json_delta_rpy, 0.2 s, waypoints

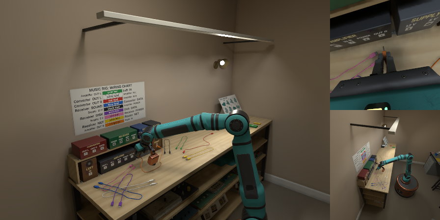R 832 118 77, 54 -9 -84, -17 -99 1, 10. Camera -100 1122 733, 55 -80 -24, -82 -57 -1

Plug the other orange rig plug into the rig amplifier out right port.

{"arm": {"position": {"x": 28.3, "y": -2.3, "z": -23.8}, "rotation": {"roll": 0.2, "pitch": -0.2, "yaw": -0.1}, "grip": 0.00}}
